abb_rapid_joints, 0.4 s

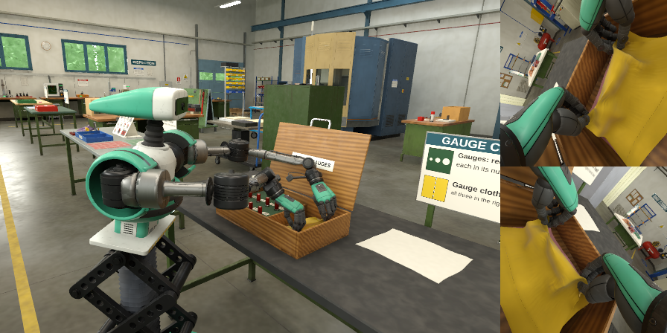R joints 99 0 -99 83 -130 90 -81, 537 98 68, 8 -7 -99, 96 -25 9, 0, tips 17 46 122, 22 58 126, 4 54 125, -12 49 122, -27 52 109. L joints 95 44 -92 66 116 -53 -65, 659 222 69, 23 6 -97, -31 95 -1, 0, tips 16 -46 122, 17 -58 126, 3 -53 125, -13 -48 121, -27 -50 110. Torso joints 228. Base. Camera 467 -982 573, -9 96 -25, 99 10 3
T_ROB_R: MoveAbsJ [98.8,0.3,-99.0,82.6,-130.0,90.2,-80.8], vmax, fine, tool0;
T_ROB_R: g_MoveTo 0.0;
T_ROB_R: Set_thumb [16.6,45.7,121.7];
T_ROB_R: Set_index [21.6,58.0,125.8];
T_ROB_R: Set_middle [4.4,53.5,124.8];
T_ROB_R: Set_ring [-12.4,49.3,121.6];
T_ROB_R: Set_little [-27.2,51.5,108.9];
T_ROB_L: MoveAbsJ [94.9,44.3,-92.0,65.6,115.5,-53.3,-64.8], vmax, fine, tool0;
T_ROB_L: g_MoveTo 0.0;
T_ROB_L: Set_thumb [16.0,-46.0,122.0];
T_ROB_L: Set_index [17.5,-58.2,126.5];
T_ROB_L: Set_middle [3.5,-53.3,125.1];
T_ROB_L: Set_ring [-12.9,-48.1,121.3];
T_ROB_L: Set_little [-27.3,-49.6,109.5];
Set_torso [227.6];
Set_base [0.0,0.0,0.0];

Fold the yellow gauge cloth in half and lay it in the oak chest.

T_ROB_R: MoveAbsJ [98.2,0.3,-100.8,82.6,-131.7,89.5,-79.8], vmax, fine, tool0;
T_ROB_R: Set_thumb [18.4,64.0,112.4];
T_ROB_R: Set_index [20.2,41.2,119.0];
T_ROB_R: Set_middle [4.3,47.4,121.6];
T_ROB_R: Set_ring [-12.4,49.2,121.7];
T_ROB_R: Set_little [-27.1,51.5,108.9];
T_ROB_L: MoveAbsJ [93.0,43.5,-91.1,64.4,116.0,-51.5,-66.5], vmax, fine, tool0;
T_ROB_L: Set_thumb [19.0,-66.1,112.0];
T_ROB_L: Set_index [20.0,-38.9,118.8];
T_ROB_L: Set_middle [4.2,-46.4,121.3];
T_ROB_L: Set_ring [-12.8,-48.4,121.3];
T_ROB_L: Set_little [-27.1,-50.0,109.5];
Set_base [-0.1,0.0,0.0];
